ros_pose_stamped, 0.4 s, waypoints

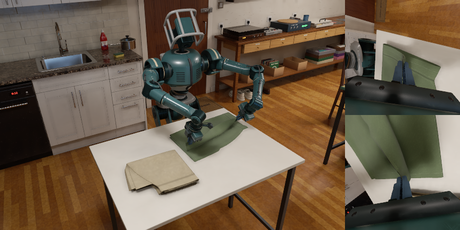R 506 -204 868, -39 -1 -92, 92 2 -39, 2. L 390 217 852, -66 -1 -75, 75 1 -66, 4. Base. Camera 1622 -822 1722, -80 37 -47, 44 90 -3
right_pose: {position: {x: 0.5057, y: -0.2043, z: 0.8682}, orientation: {x: -0.685, y: -0.701, z: 0.144, w: 0.137}}
right_gripper: {position: 0.0024}
left_pose: {position: {x: 0.3902, y: 0.2167, z: 0.8523}, orientation: {x: -0.659, y: -0.664, z: 0.251, w: 0.249}}
left_gripper: {position: 0.0043}
base: {forward: 0.0000, left: 0.0000, turn_left: 0.000}

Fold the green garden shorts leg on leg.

right_pose: {position: {x: 0.5328, y: -0.2030, z: 0.8457}, orientation: {x: -0.684, y: -0.698, z: 0.154, w: 0.145}}
right_gripper: {position: 0.0000}
left_pose: {position: {x: 0.4040, y: 0.2174, z: 0.8405}, orientation: {x: -0.656, y: -0.658, z: 0.265, w: 0.259}}
left_gripper: {position: 0.0000}
base: {forward: -0.0001, left: 0.0000, turn_left: 0.000}
